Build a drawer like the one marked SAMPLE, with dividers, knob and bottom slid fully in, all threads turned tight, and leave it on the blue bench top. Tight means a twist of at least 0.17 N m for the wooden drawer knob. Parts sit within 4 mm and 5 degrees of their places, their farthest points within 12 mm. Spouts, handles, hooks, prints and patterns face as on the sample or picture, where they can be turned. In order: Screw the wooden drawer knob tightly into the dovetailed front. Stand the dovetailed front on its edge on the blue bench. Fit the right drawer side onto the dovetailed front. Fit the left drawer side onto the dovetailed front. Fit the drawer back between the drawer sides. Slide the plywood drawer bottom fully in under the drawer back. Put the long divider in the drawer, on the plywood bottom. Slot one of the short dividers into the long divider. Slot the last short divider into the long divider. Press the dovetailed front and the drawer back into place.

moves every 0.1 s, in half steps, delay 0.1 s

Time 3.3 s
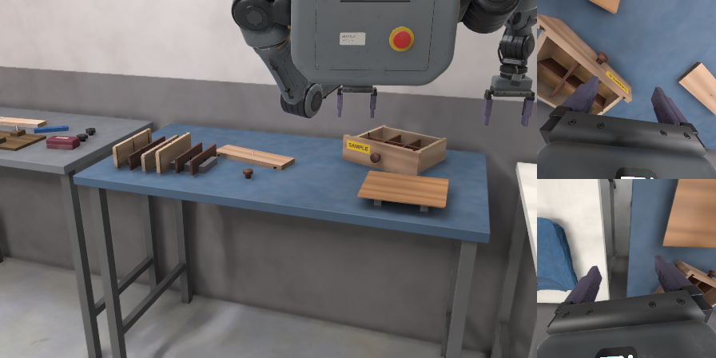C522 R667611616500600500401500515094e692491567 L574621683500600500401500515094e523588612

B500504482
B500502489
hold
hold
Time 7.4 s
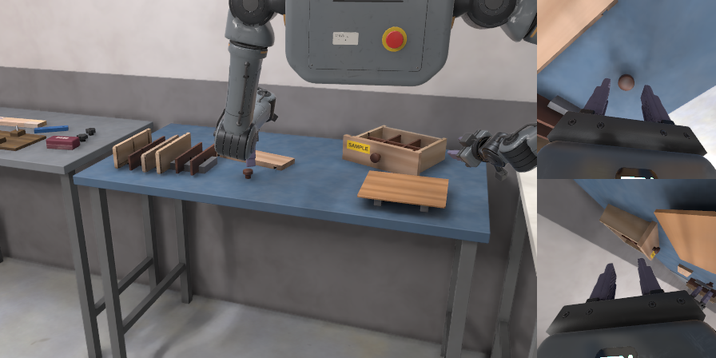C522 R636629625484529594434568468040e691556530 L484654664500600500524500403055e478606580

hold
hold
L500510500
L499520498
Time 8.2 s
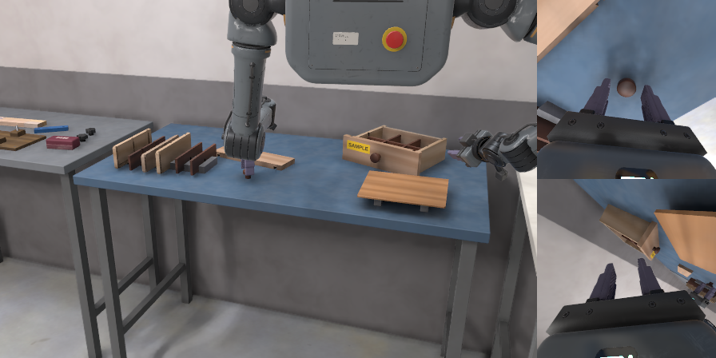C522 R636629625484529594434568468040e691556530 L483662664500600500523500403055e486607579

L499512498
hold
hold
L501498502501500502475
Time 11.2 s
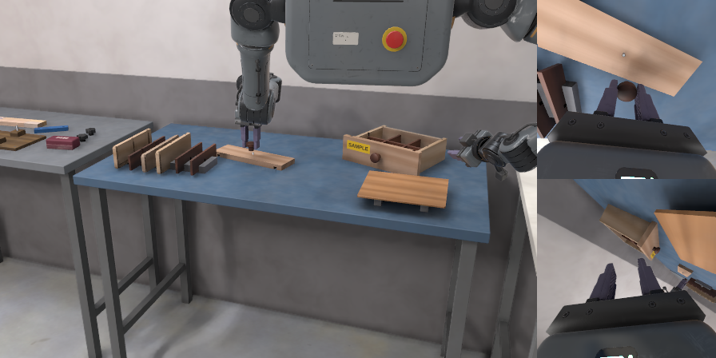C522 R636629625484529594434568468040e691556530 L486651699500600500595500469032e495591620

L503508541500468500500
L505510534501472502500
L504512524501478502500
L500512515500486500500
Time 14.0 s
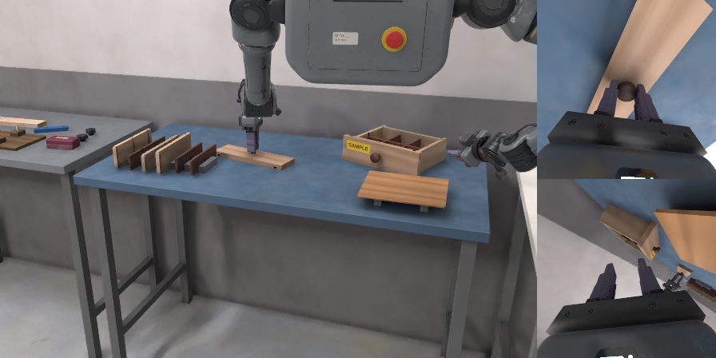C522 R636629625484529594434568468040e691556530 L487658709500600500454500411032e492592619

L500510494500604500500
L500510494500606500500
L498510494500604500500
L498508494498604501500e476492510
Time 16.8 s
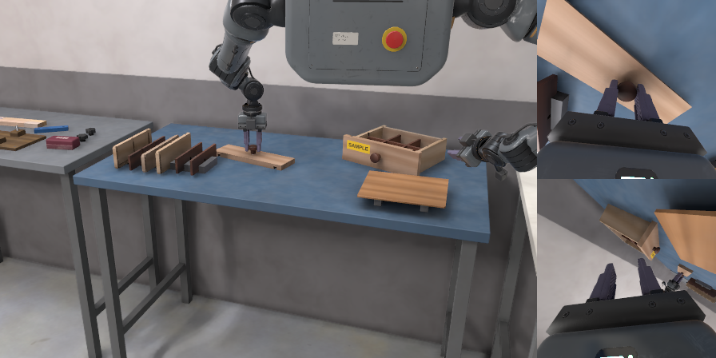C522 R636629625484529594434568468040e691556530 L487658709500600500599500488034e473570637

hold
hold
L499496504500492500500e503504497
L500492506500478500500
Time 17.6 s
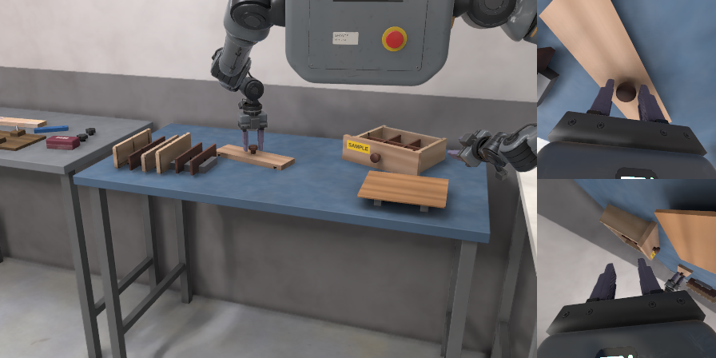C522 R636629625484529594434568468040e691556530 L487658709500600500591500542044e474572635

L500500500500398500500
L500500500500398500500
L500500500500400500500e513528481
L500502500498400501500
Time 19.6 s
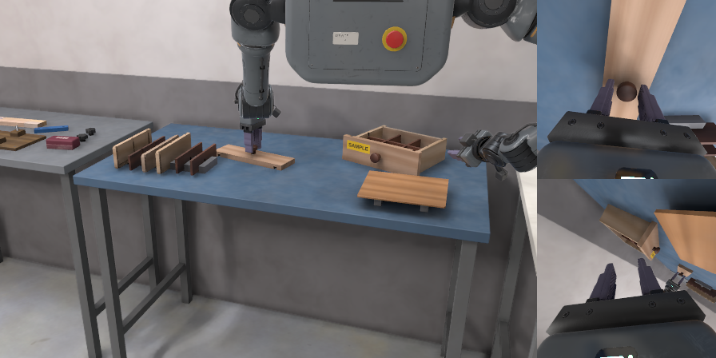C522 R636629625484529594434568468040e691556530 L487658709500600500465500406044e492592619

L500500500500400500500
L500500500500400500500
L500500500498400501500
L501500502499400503500
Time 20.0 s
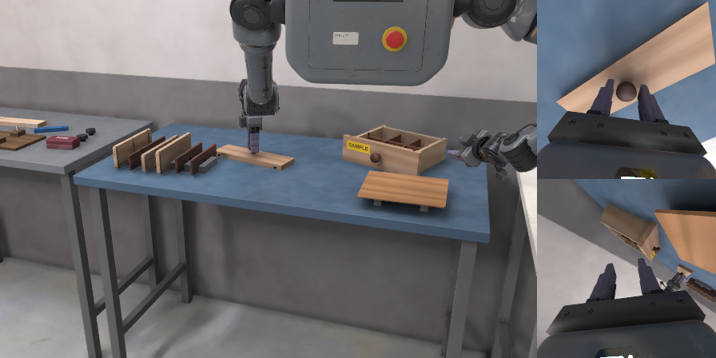C522 R636629625484529594434568468040e691556530 L487658709501600500541500409044e496589622

L501500502501400502500
L500500500500400500500e517484520
L499500498500400500500
L500500500500400500500
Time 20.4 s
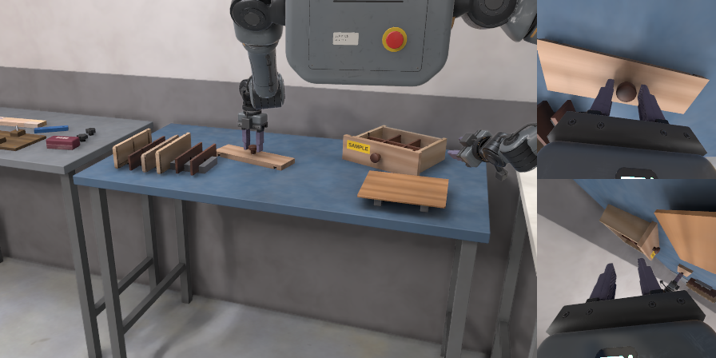C522 R636629625484529594434568468040e691556530 L487658709500600500594500465044e500585627

L501500502498400501500
L500500500498400501500
L500498500500424500500
L500500500501466502500
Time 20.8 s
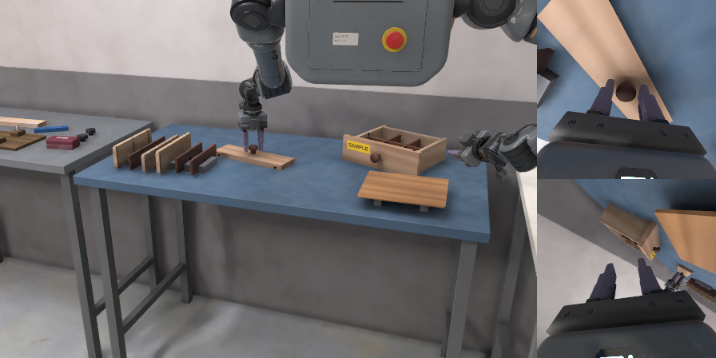C522 R636629625484529594434568468040e691556530 L487658709501600500594499534044e504579632

hold
L500500500
L500500500500502500460
L500500500500500500460
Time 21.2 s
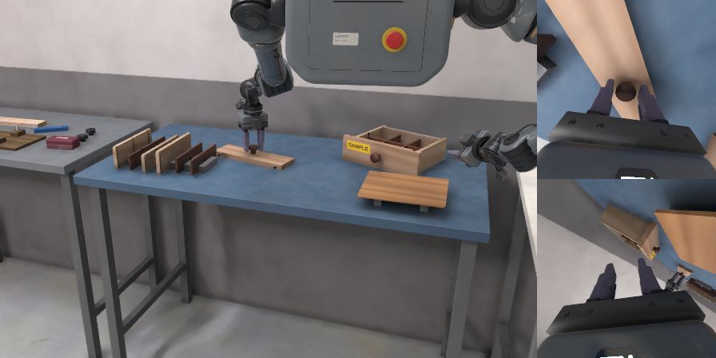C522 R636629625484529594434568468040e691556530 L487658709500600500593500537044e504579632

L500500500500500500460
L500500500500500500461
hold
hold
L500502500500508500500
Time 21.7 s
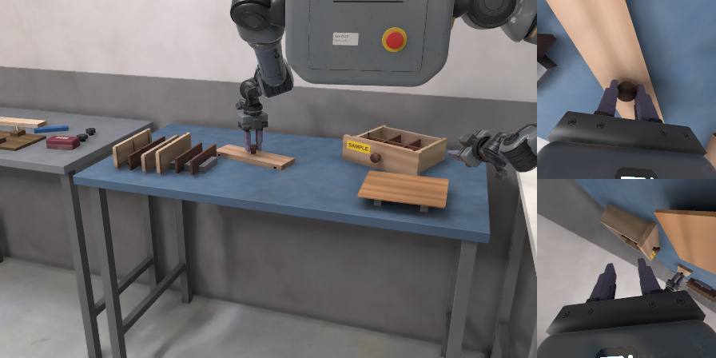C522 R636629625484529594434568468040e691556530 L487658709500600500593500537031e504579632

L500504500500522500500e493508492
L500506500500546500500
L499506498500578500500
L499506498500596500500
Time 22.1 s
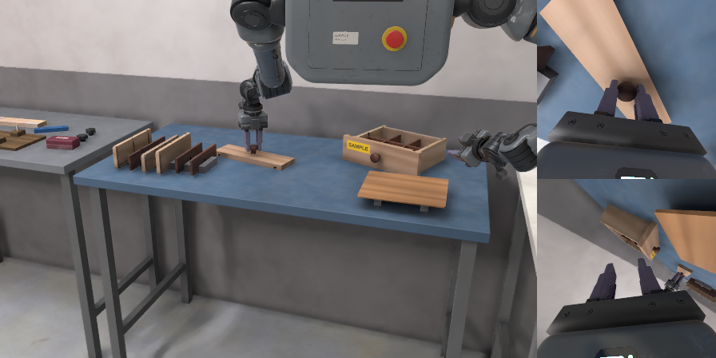C522 R636629625484529594434568468040e691556530 L487658709500600500599500511031e503581630

L497506499500602500500e477532474
L497506499500602500500
L499506498500602500500
L499506498500604500500
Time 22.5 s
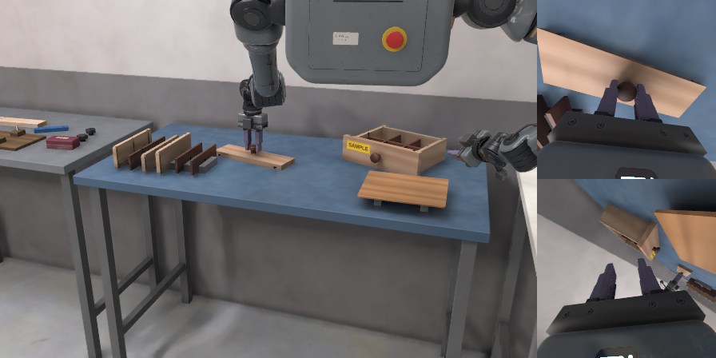C522 R636629625484529594434568468040e691556530 L487658709500600500579500439031e498587625

L499506496500604500500
L499506496500602500500
L499506496500602500500
L499506496501602502500
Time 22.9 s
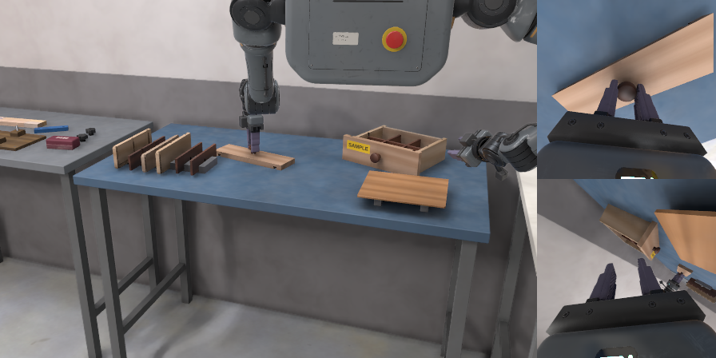C522 R636629625484529594434568468040e691556530 L487658709501600500513500401031e494591621

L499506496501602502500
L497506497500602500500
L497506499500602500500
L499506498500602500500
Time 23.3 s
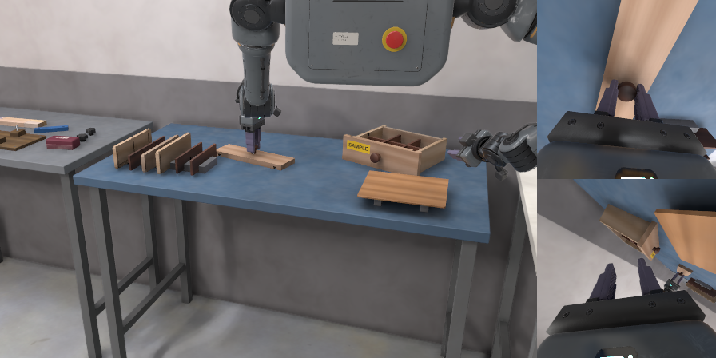C522 R636629625484529594434568468040e691556530 L487658709500600500439500421031e491591620

L499506498500602500500
L499506498500604500500
L499506498500604500500e476490510
L499504498500602500500
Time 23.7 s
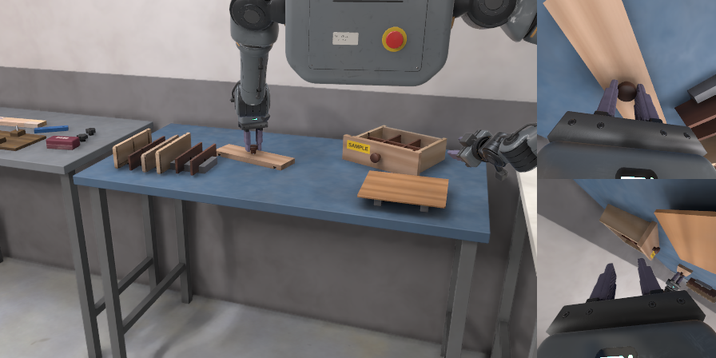C522 R636629625484529594434568468040e691556530 L487658709500600500401500487031e487590621

L499504498500602500500
L499504498500602500500
L499504498500602500500
L499504498500604500500
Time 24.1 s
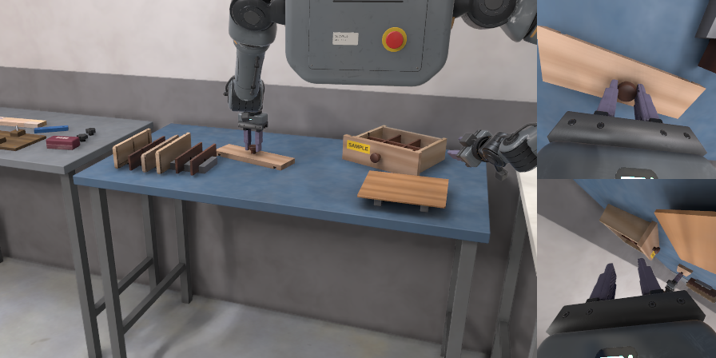C522 R636629625484529594434568468040e691556530 L487658709500600500420500560031e482586625

L499504498500602500500
L499504498500602500500
L499504498500602500500
L499504498500602500500
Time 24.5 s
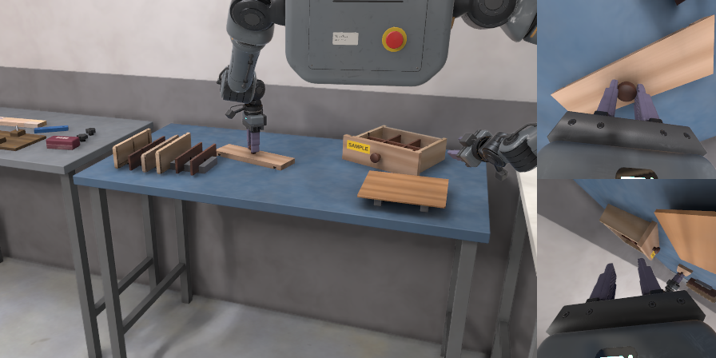C522 R636629625484529594434568468040e691556530 L487658709500600500487500599031e477580630

L499504498500602500500
L499504496500600500500
L499504496500600500500
L499504498500602500500
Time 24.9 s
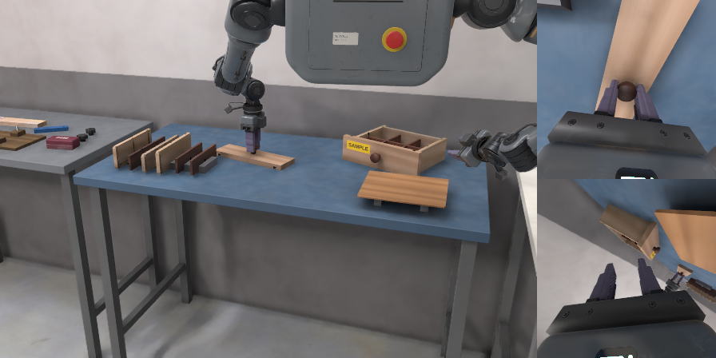C522 R636629625484529594434568468040e691556530 L487658709500600500560500580031e475574634

L499504498500600500500
L499504498500600500500
L499504498500602500500
L499504496500578500500
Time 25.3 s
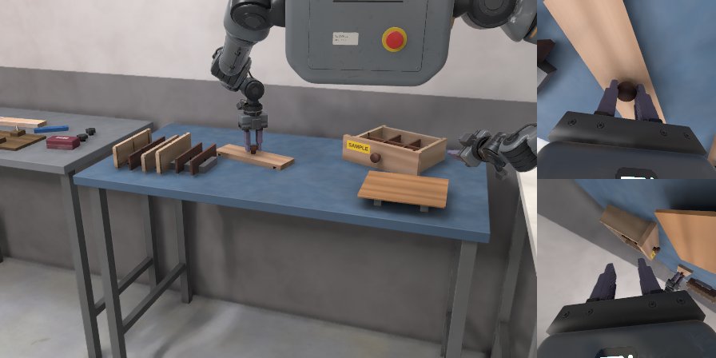C522 R636629625484529594434568468040e691556530 L487658709500600500599500514031e474569638

L499504496500536500500
hold
L499504498
hold
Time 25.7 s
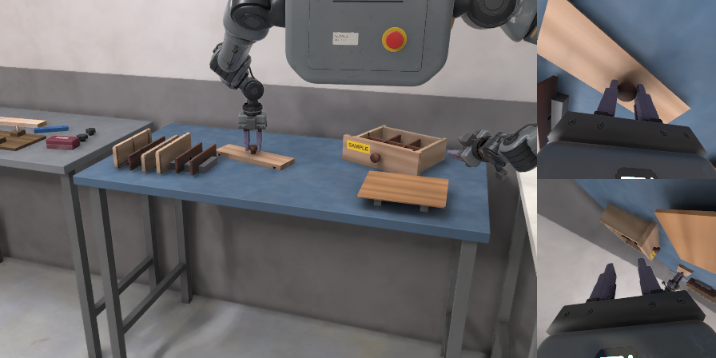C522 R636629625484529594434568468040e691556530 L487658709500600500599500488031e474569638

hold
L499504498500498500512
hold
hold
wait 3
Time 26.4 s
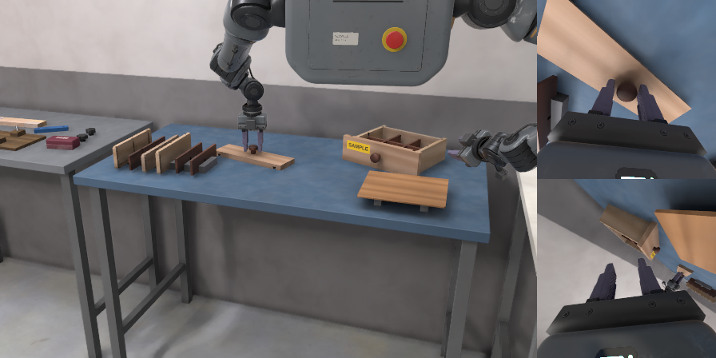C522 R636629625484529594434568468040e691556530 L487659709500600500599500488043e474569638

L501496504500492500500
L501496504500478500500
L501496504500454500500
L500498500500424500500e503518489
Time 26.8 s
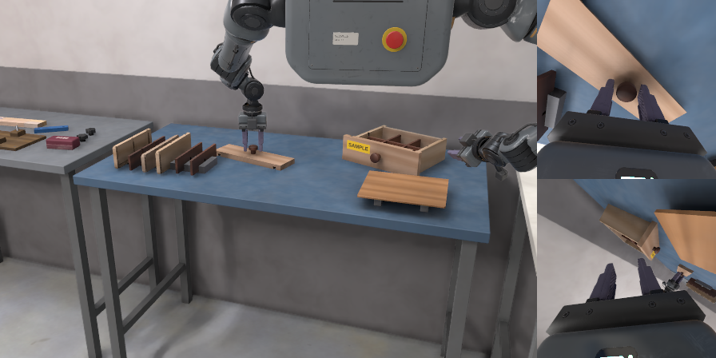C522 R636629625484529594434568468040e691556530 L487658710500600500600500507043e474569638

L500500500500404500500
L501502497500398500500
L500500500500400500500
L499500503500400500500
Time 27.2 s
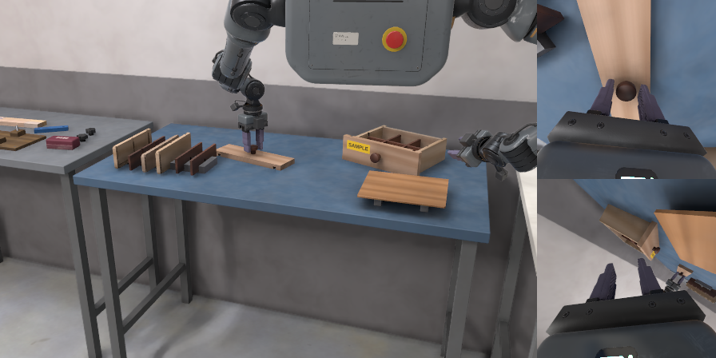C522 R636629625484529594434568468040e691556530 L487658709500600500567500574043e475574635

L500502500500398500500
L502502499500398500500e512530479
L500500500500400500500
L500500500500400500500
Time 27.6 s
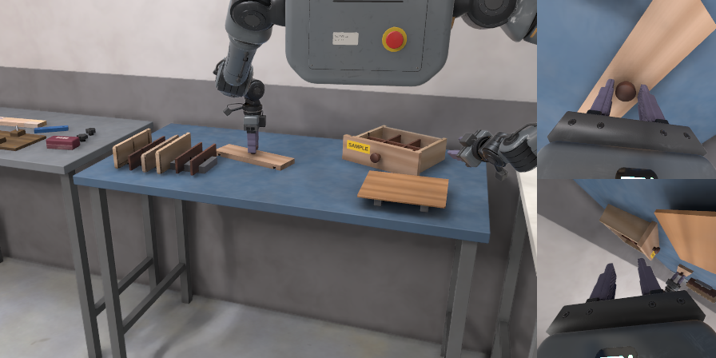C522 R636629625484529594434568468040e691556530 L487658709500600500495500600043e477579631

L500500500500400500500
L502500499500400500500
L500500500500400500500
L500500500500400500500
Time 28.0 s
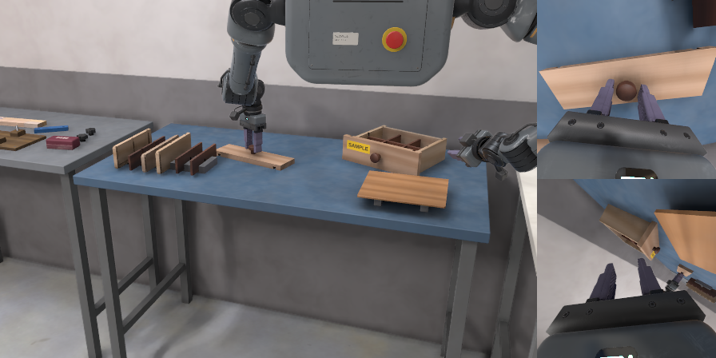C522 R636629625484529594434568468040e691556530 L487658710501600500426500568043e481585626

L500500500501398502500
L500500500501400502500
L500502500500400500500
L500500500500400500500
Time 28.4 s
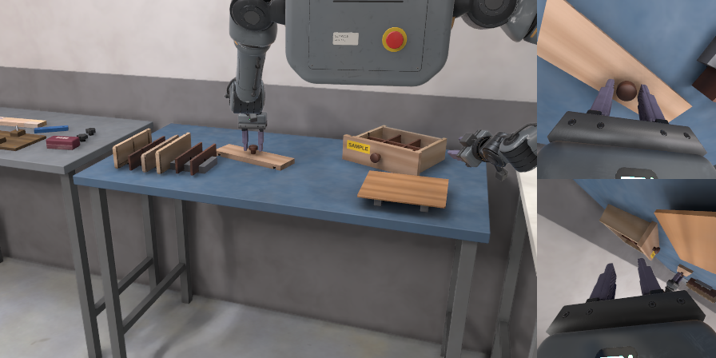C522 R636629625484529594434568468040e691556530 L487658709500600500400500495043e486590621

L500500500500402500500
L501500502500400500500
L500500500500400500500
L500500500501400502500
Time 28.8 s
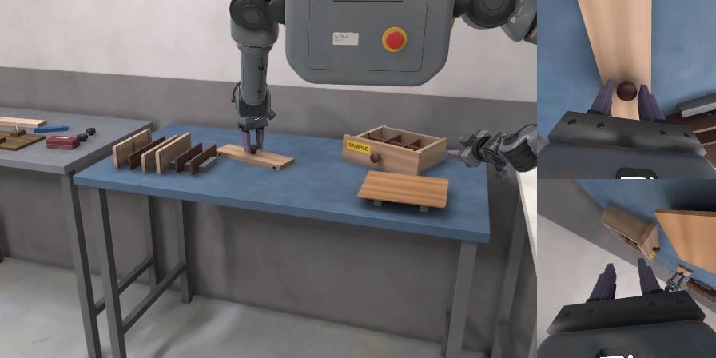C522 R636629625484529594434568468040e691556530 L487658710501600500433501426043e490591620

L500502500501400502500
L500500500500400500500
L500500500500400500500
L500500500500400500500
